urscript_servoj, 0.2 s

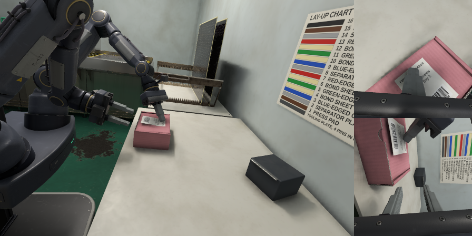R joints -35 47 25 137 -116 95 62, 396 -13 123, 96 -9 -26, 26 -2 97, 40. L joints 21 33 35 106 -23 23 -30, 528 86 86, 39 -49 -78, -77 -64 2, 0. Torso joints 345. Base. Camera 446 -640 392, 18 91 -37, 98 -14 14
servoj([-0.6135, 0.8212, 0.4437, 2.3874, -2.0251, 1.6502, 1.0878]) # right
rq_move(162) # right
servoj([0.3704, 0.5723, 0.6045, 1.8559, -0.4010, 0.3964, -0.5204]) # left
rq_move(255) # left
set_torso([0.345])
set_base([0.000, 0.000, 0.0000])

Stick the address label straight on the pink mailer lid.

servoj([-0.5646, 0.7277, 0.4392, 2.4795, -2.0442, 1.6205, 1.0963]) # right
servoj([0.3648, 0.5818, 0.5940, 1.8540, -0.4065, 0.3956, -0.5168]) # left
set_base([0.000, 0.000, -0.0002])
